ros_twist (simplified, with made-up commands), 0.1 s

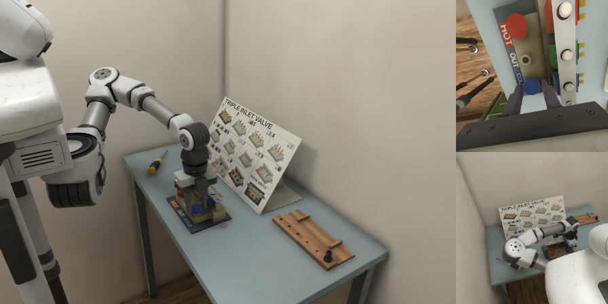R 534 -40 55, 0 0 -100, 100 1 0, 38. Base. Camera 208 -750 646, 46 76 -47, 86 -51 1

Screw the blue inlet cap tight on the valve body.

twist: {linear: {x: 0.000, y: 0.000, z: 0.000}, angular: {x: 0.00, y: 0.00, z: 0.00}}
gripper: {position: 0.027}
cmd_vel: {linear: {x: 0.000, y: 0.000}, angular: {z: 0.00}}
